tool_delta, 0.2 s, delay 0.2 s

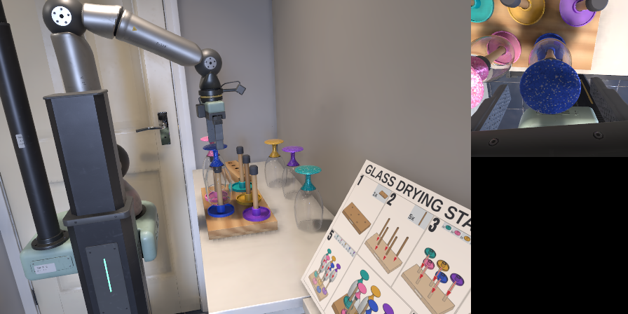R -76 233 968, 0 100 0, 28 0 -96, 92. Base. Camera 489, -2 28 96, 100 8 0

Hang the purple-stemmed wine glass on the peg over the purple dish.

R570482478500500500500
